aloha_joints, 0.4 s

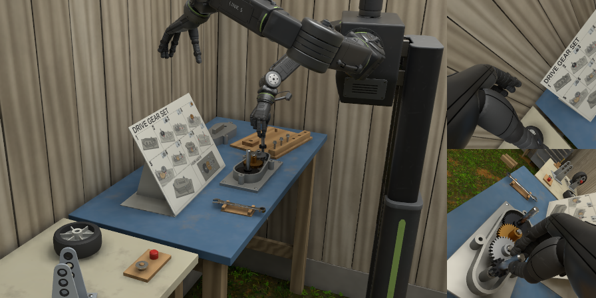R joints 66 70 -105 114 102 -31 -54, 368 -207 123, -2 3 -100, 18 98 3, 4, tips 13 29 104, 20 47 105, 5 45 106, -8 35 49, -19 35 44. L joints 127 71 -105 101 103 -71 6, 512 319 503, 0 0 -100, -90 43 0, 81, tips 13 10 103, 18 -89 104, 3 -90 105, -11 -90 102, -24 -88 86. Torso joints 873. Base. Camera 133 1606 782, 19 -91 -37, -98 -21 2
[2.217, 1.232, -1.826, 1.758, 1.789, -1.235, 0.097, 1.00, 0.013, 0.010, 0.103, 0.018, -0.089, 0.104, 0.003, -0.090, 0.105, -0.011, -0.090, 0.102, -0.024, -0.088, 0.086, 1.151, 1.215, -1.825, 1.981, 1.772, -0.533, -0.947, 0.05, 0.013, 0.029, 0.104, 0.020, 0.047, 0.105, 0.005, 0.045, 0.106, -0.008, 0.035, 0.049, -0.019, 0.035, 0.044, 0.873, 0.000, 0.000, 0.000]

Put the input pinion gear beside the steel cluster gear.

[2.217, 1.232, -1.826, 1.757, 1.790, -1.235, 0.097, 1.00, 0.013, 0.010, 0.103, 0.018, -0.089, 0.104, 0.003, -0.090, 0.105, -0.011, -0.090, 0.102, -0.024, -0.088, 0.086, 1.128, 1.200, -1.827, 1.957, 1.779, -0.516, -0.971, 0.00, 0.013, 0.035, 0.102, 0.019, 0.045, 0.104, 0.005, 0.042, 0.104, -0.008, 0.036, 0.048, -0.018, 0.035, 0.044, 0.873, 0.000, 0.000, 0.000]
